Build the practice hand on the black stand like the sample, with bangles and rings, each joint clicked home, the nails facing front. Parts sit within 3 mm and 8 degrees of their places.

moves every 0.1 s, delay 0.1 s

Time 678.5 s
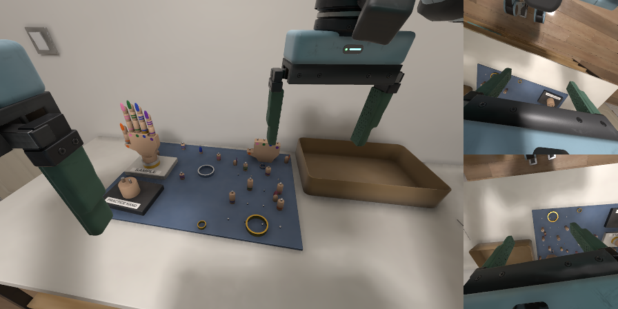C534 R529536308500600500400500505110e594503274 L457535277501600500400501504110e384505268 E501535

hold
R500497500e499508507 L500497500e502504506
R500489499e497517516 L500489499e505507515
R500481500501500500500e493517520 L500481500501500500500e508504519
R500477500e492504513 L500477500e508498516
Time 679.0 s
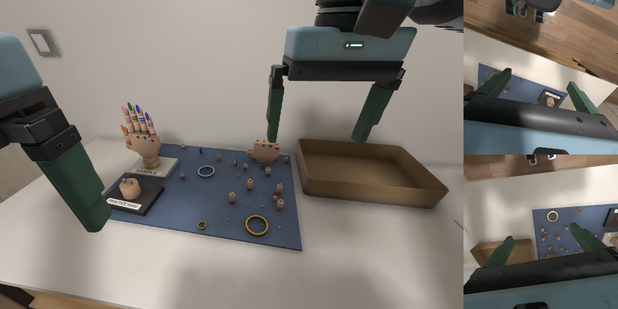C534 R529535309500600500400500505110e594509277 L457534277501600500400501504110e385509272 E501535

R500478500e495490504 L500478500e508495513
R500483500e498483499 L500483500e506495510
R500491501499500500500e500489499 L500491501499500500500e504498506
hold
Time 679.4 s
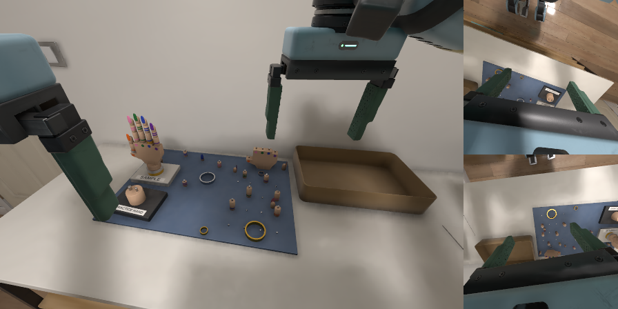C534 R529535312500600501400500505110e592516283 L457535280501600500400501504110e389517280 E501535

R500502501 L500501501
hold
hold
B500500501
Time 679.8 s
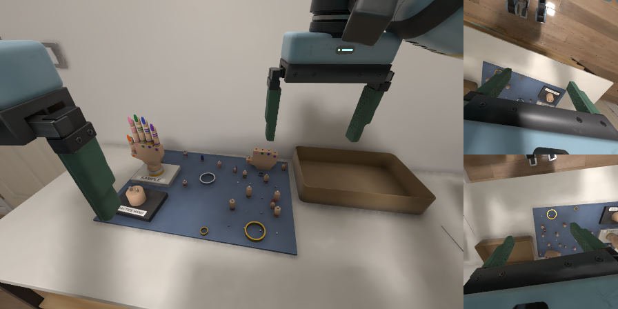C534 R529536312500600500400500505110e592516283 L457535281501600500400501504110e389517281 E501535

B502503506
B506509514
B511516523
B515522533
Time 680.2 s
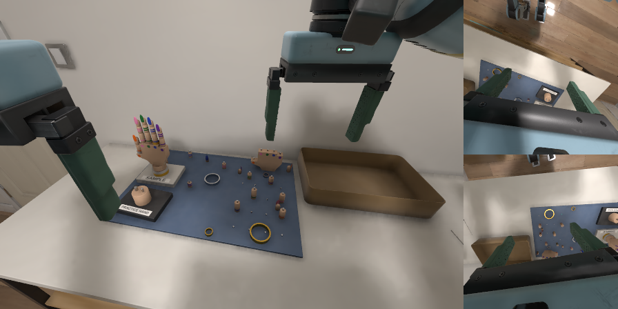C534 R529536312499600500400499505110e592516282 L457535281500600500400500503110e390517282 E501535

B518526540
B520530547
B522533551
B523536555
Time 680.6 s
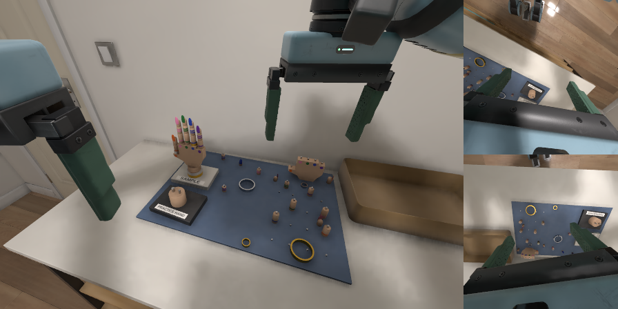C534 R529536312500600500400500505110e595515280 L457535281501600500400501503110e392517282 E501535

B524537557
B524537556
B523535554
B521533551
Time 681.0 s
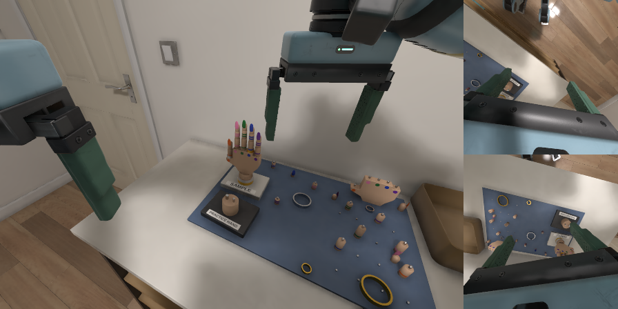C534 R529536312500600500400500505110e595515280 L457535281501600500400501504110e393517281 E501535

B519530547
B517526541
B514521533
B511515524
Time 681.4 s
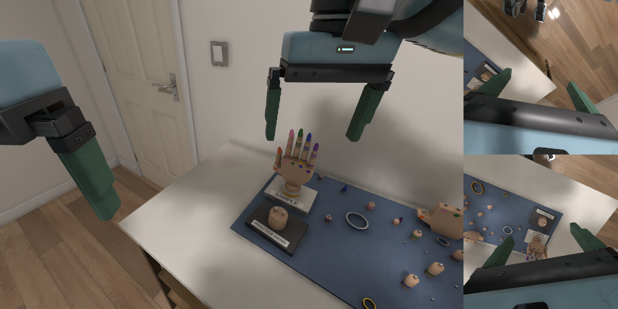C534 R529536312500600500400500505110e594515281 L457535281501600500400501504110e392517281 E501535

B507509514
B503503506
hold
hold
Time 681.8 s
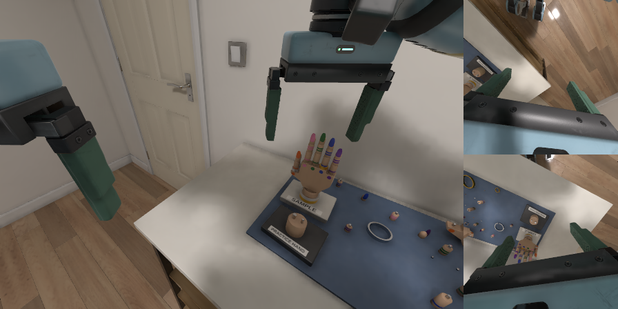C534 R529536312500600500400500505110e592515283 L457535281501600500400501504110e389517281 E501535

hold
hold
hold
hold
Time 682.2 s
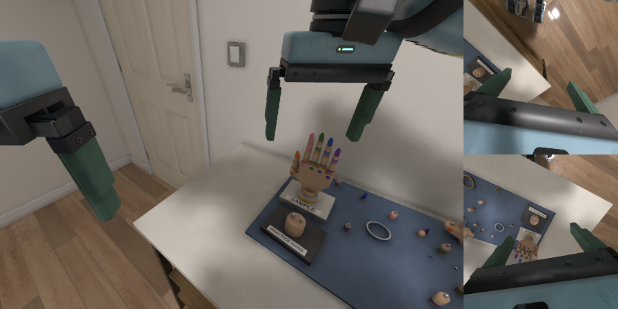C534 R529536312500600500400500505110e592515283 L457535281501600500400501504110e389517281 E501535

hold
E500494
E500479
E500455
E500428
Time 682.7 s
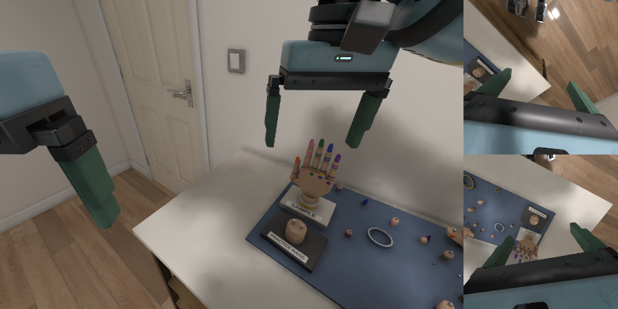C532 R529537311500600500400500505110e592516283 L457536280501600500400501504110e389518281 E501532

E500402
E500378
E457401
E403440
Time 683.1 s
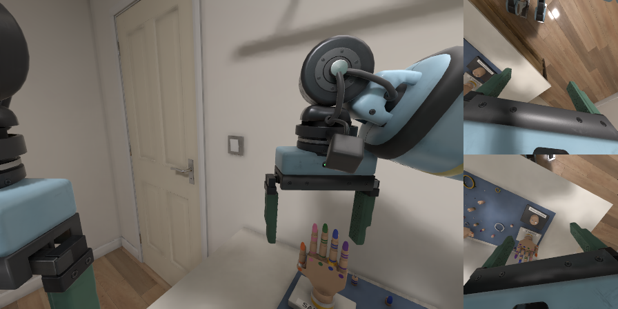C507 R528546311500600500400500504110e591526283 L456545279501600500400501503110e389528279 E501508

E356475
E333492
E326498
E374545
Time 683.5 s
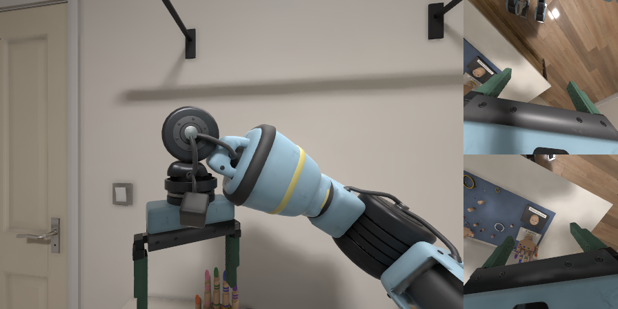C499 R477549314500600500415500448110e545529326 L435548248501600500415501447110e379531210 E467500

E429590
E473619
E492619
E498602
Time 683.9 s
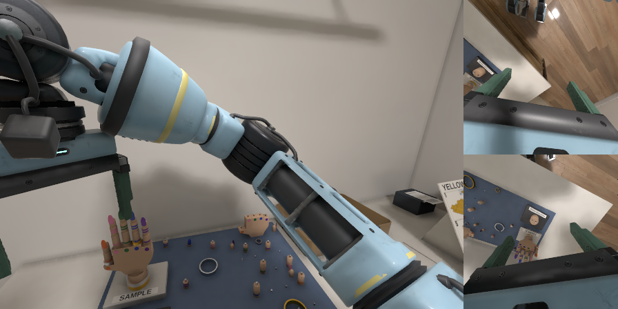C520 R450542302500600500437500423110e510521335 L432541225501600500438501422110e391523171 E448520

E500578
E500549
hold
hold
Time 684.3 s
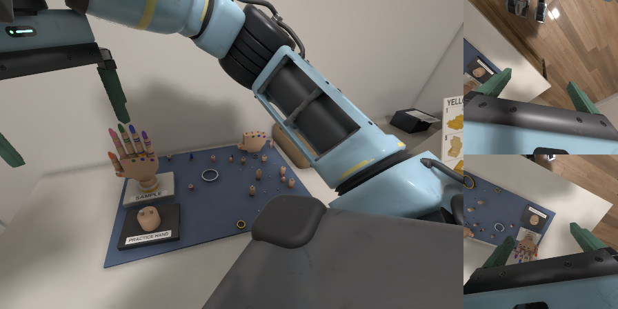C538 R450534304500600500437500422110e510514337 L432533227501600500438501422110e391516173 E448539

hold
hold
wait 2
R502500501500500500464
R512503505e515495506
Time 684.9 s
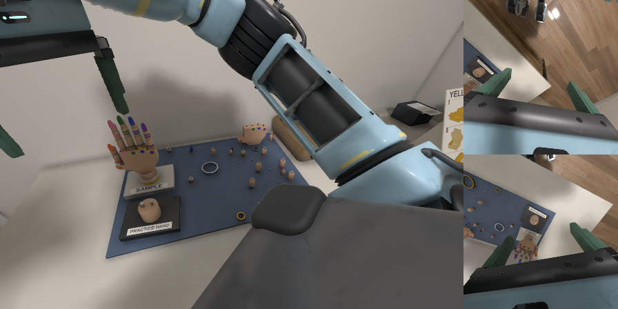C540 R450534304500600500437500422110e510514337 L432533227501600500438501422110e391515173 E448540

R523507510e531491512
R534515514500499500500e545491516
R540524516e551499519
R542530517e548512520
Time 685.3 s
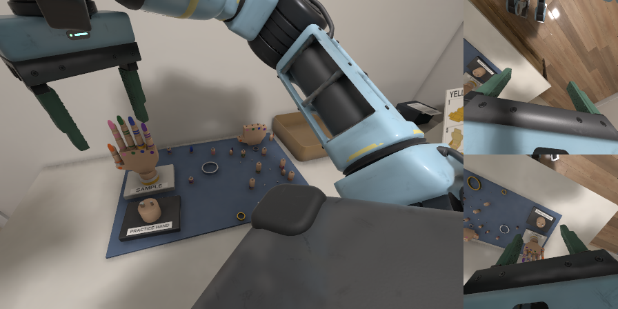C539 R461539308500600500438500422074e522510341 L432533227501600500438501422110e391515173 E448540

R542531517e545521519
R541533518499499499500e544525516
R541533518e547524512
R541533517500499500500
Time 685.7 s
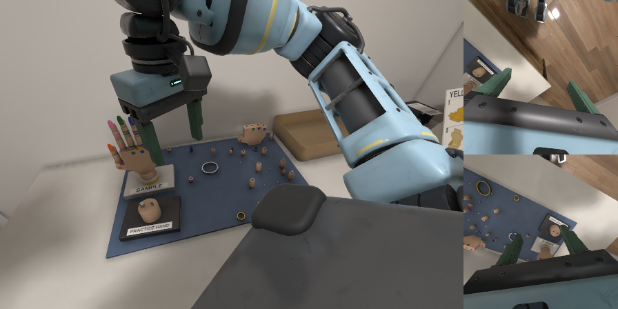C540 R479553315500600499438500421074e543518349 L432533227501600500438501422110e391515173 E448540

R541533517
R541534517500499500500
R540534517
R540534517
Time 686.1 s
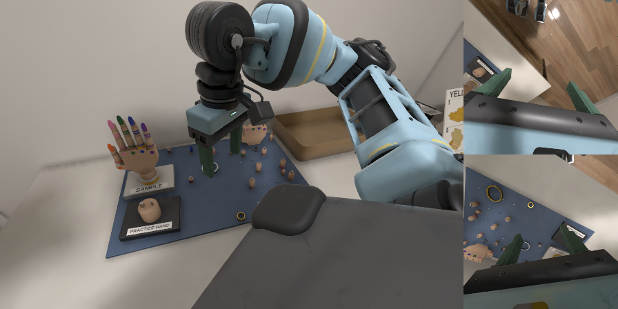C540 R498567322499600499440499420074e564530351 L432533227501600500438501422110e391515173 E448540

R540535516500499499500
R540535516
R540535517500499500500
R539535517
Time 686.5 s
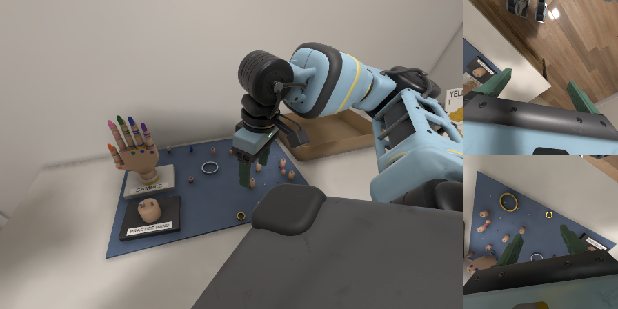C540 R515583329500600499440499420074e587541344 L432533227501600500438501422110e391515173 E448540

R539536516
R537536515500499500500
R534534514
R527530512e524505475
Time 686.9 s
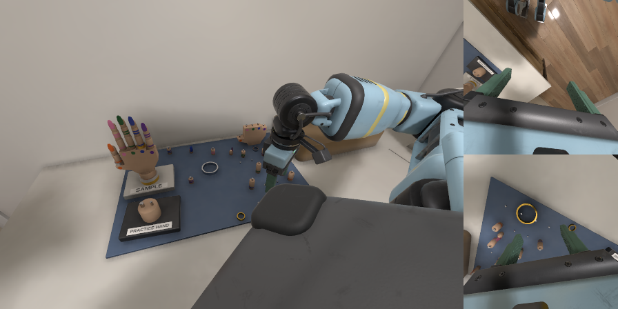C540 R532598335500600499442499419074e607546330 L432533227501600500438501422110e391515173 E448540

R520524508e515504483
R510514504
R503504502
hold
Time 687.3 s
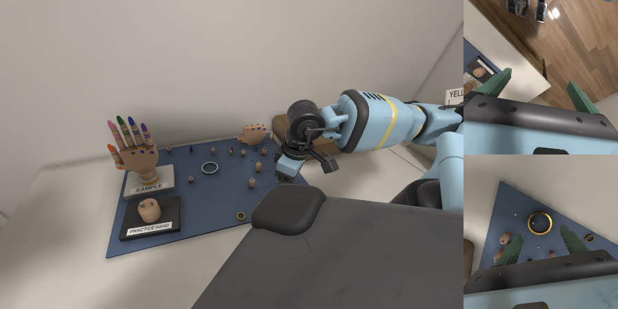C539 R539607338500600499442499419074e614548321 L432533227501600500438501422110e391515173 E448540

hold
R501512500501499500500
R502524499
R501526499
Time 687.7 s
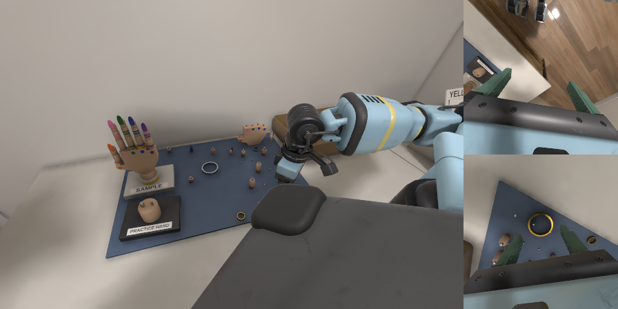C539 R540610338500600500442500418074e614547321 L432533227501600500438501422110e391515173 E448540

R500521500500500499500
R500515500
R500510500
R500505500
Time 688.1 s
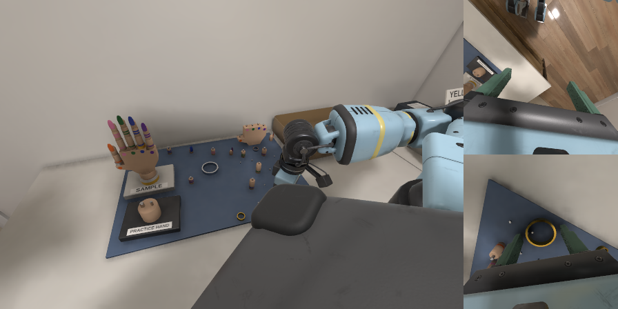C540 R540619338501600500443500418074e613546323 L432533227501600500438501422110e391515173 E448540

hold
hold
R500500500500500500460
R500500500500500500460
R500500500500500500460
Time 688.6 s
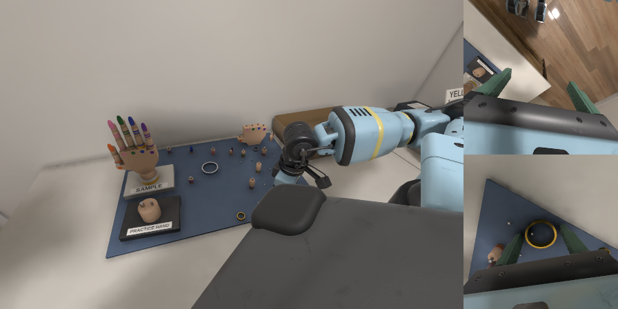C540 R540619338501600500443501418069e613546323 L432533227501600500438501422110e391515173 E448540

R500500500500500500460
R500500500500500500490
R500500500500500500490
R500500500500500500490
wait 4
R496488499e499504501
R488478498
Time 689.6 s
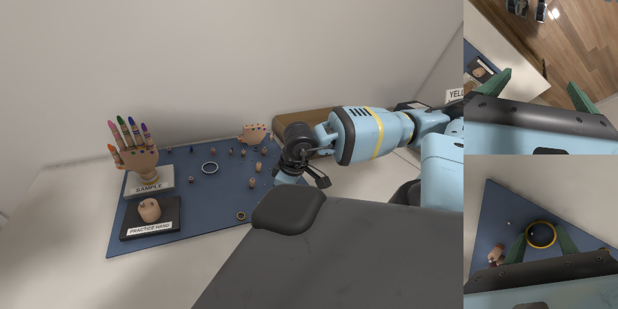C540 R540619338501600500443501418056e613546323 L432533227501600500438501422110e391515173 E448540

R474476496
R461480494
R453484493
R450486492
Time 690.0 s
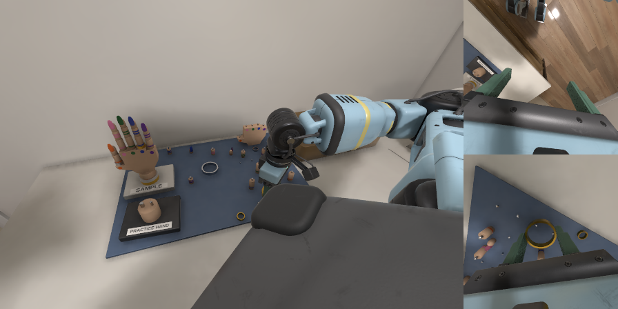C540 R527610336501600500443501418056e605547331 L432533227501600500438501422110e391515173 E448540

R449487491
R449489491
R450490491e444492523
R449490492e443491518
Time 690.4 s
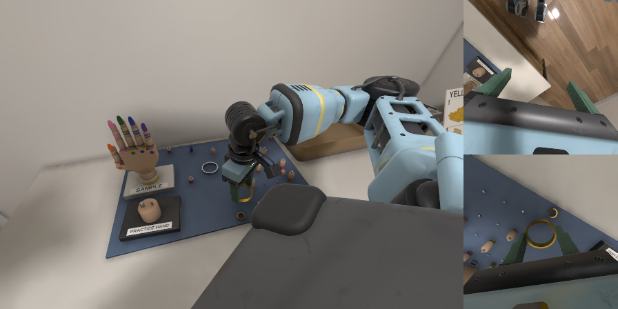C540 R505604333501600500442501418056e583545346 L432533227501600500438501422110e391515173 E448540

R449491492e443491513
R449492491
R449492491
R449492492
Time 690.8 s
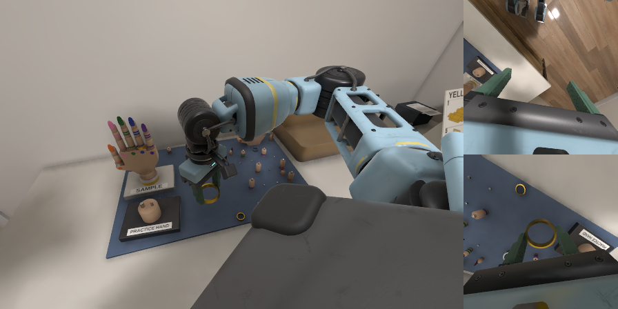C540 R482601330501600500442500418056e558542353 L432533227501600500438501422110e391515173 E448540

R449493492
R450494492e448494493
R451495492e450495490
R453497492e454497488
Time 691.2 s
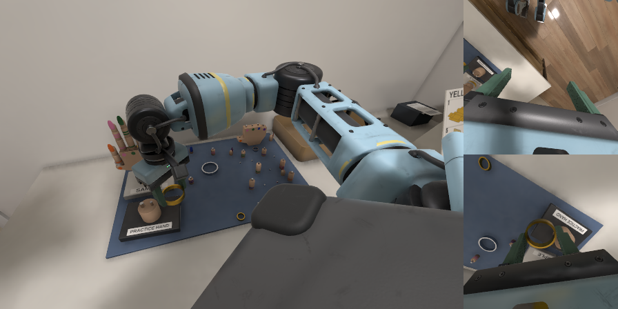C540 R460598327501600500442501418056e535539352 L432533227501600500438501422110e391515173 E448540

R462501493
R472504495
R486504498
hold
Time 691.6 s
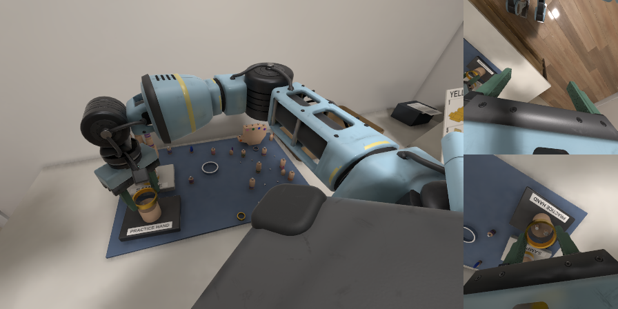C540 R445599324501600500442500418056e519539348 L432533227501600500438501422110e392515173 E448540

R500500501
hold
R500501500
R501509500
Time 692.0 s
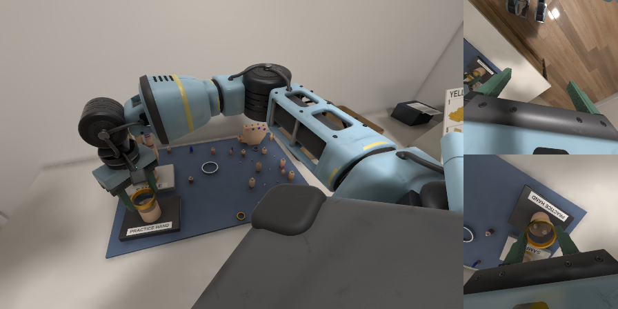C540 R445599324501600500442500418056e518539348 L432533227501600500438501422110e391515173 E448540

R502517501
R501516501
R500511500
R500509499
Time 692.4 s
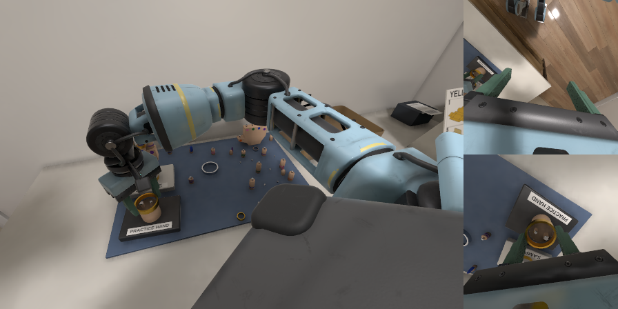C540 R445605325501600500442500418056e518542348 L432533227501600500438501422110e391515173 E448540

R500511500
R500515500
R500518500
R500516500
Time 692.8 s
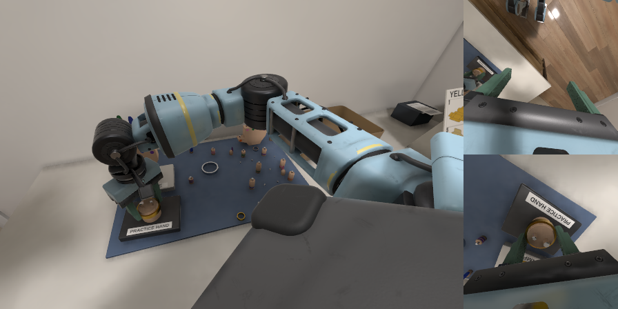C540 R445610324501600500443500418056e518544348 L432533227501600500438501422110e391515173 E448540

R500511500
R500507500
R500505500
hold
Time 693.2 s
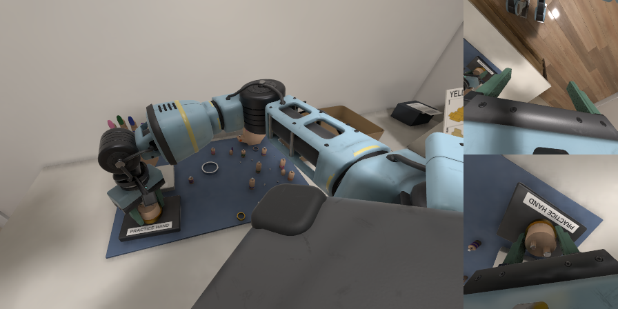C540 R445615324501600500443500418056e518547348 L432533227501600500438501422110e391515173 E448540

hold
R500500500500500500519
hold
hold
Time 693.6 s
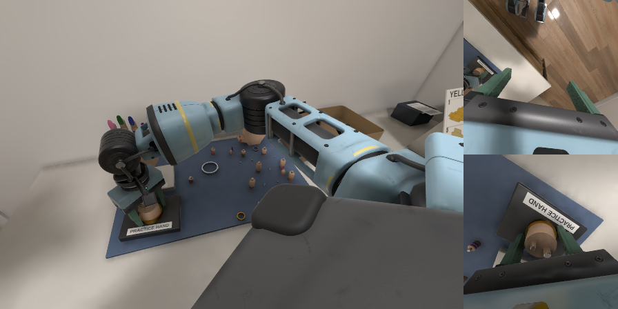C540 R445615324501600500443500418070e518547348 L432533227501600500438501422110e391515173 E448540

hold
R500498500
R500487500
R500474501e500483500
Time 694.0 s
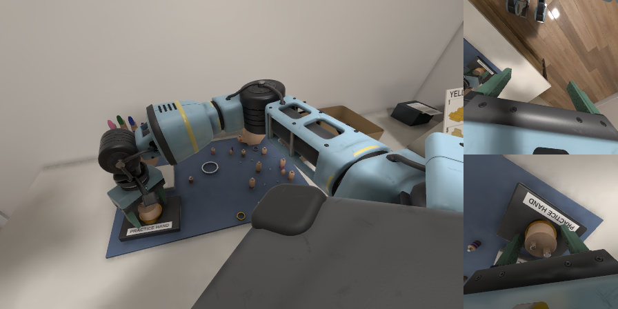C540 R445614324501600500443500418075e518547348 L432533227501600500438501422110e391515173 E448540

R502463503e503480501
R506460507e507480502
R516472520
R524486534
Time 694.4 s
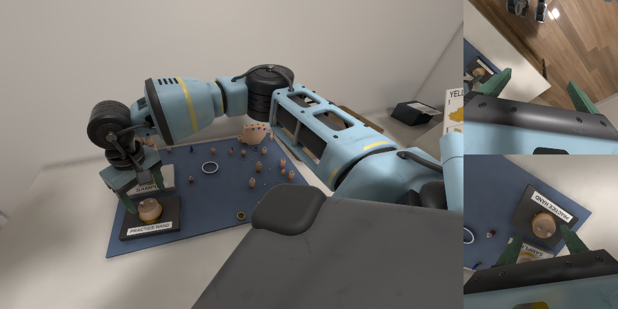C539 R447599327501600500443500418075e520540349 L432533227501600500438501422110e391515173 E448540

R530497541
R530501542
R530505541
R530506541
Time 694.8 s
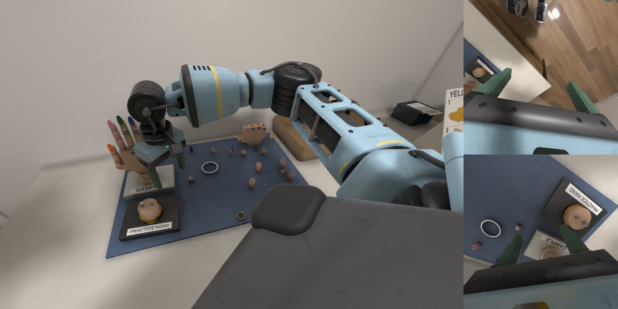C540 R460598344501600500443500418075e535540352 L432533227501600500438501422110e391515173 E448540

R530507541e532501503
R530509541
R528511538
R526512535
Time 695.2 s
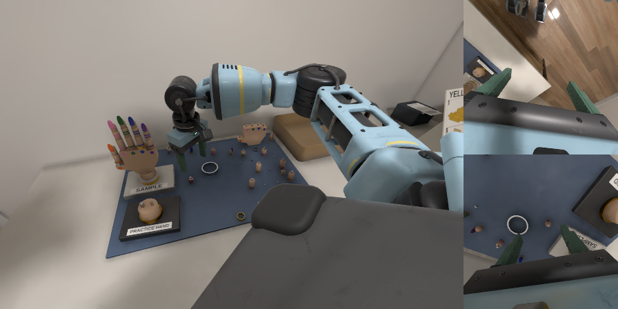C540 R474601362501600500443500418075e548541354 L432533227501600500438501422110e391515173 E448540

R520513528
R514513520
R508509510
R502503503
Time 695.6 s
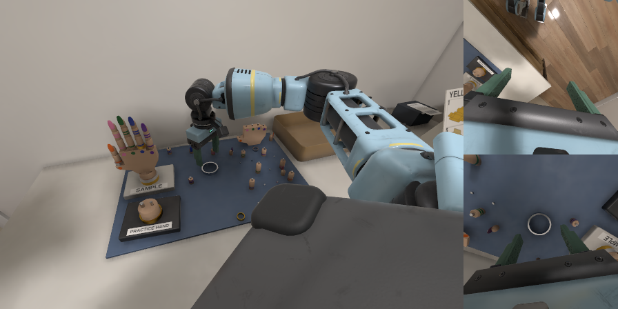C540 R482607372501600500443500418075e555544353 L432533227501600500438501422110e391515173 E448540

hold
hold
R499512500
R499524500500500501500
R500528500
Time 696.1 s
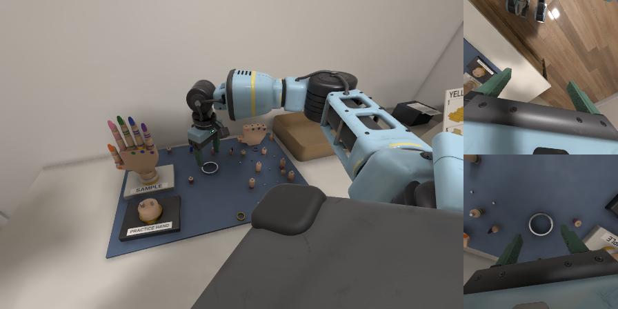C539 R482609373501600500443501418075e556545353 L432533227501600500438501422110e391515173 E448540

R500523500
R500516500
R500510500
hold
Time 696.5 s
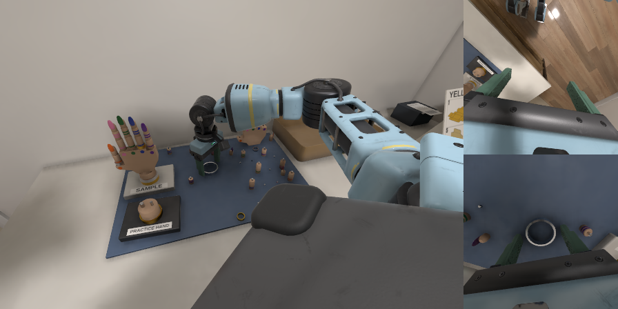C540 R482619372500600500443500418075e555549353 L432533227501600500438501422110e391515173 E448540

hold
R500500500500500500460
R500500500500500500460
R500500500500500500460
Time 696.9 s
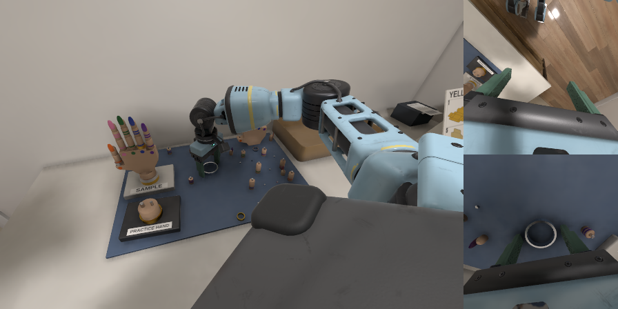C540 R482620372500600500443500418074e555549353 L432533227501600500438501422110e391515173 E448540

R500500499500500500460
R500500499500500500490
R500500500500500500490
R500500500500500500490
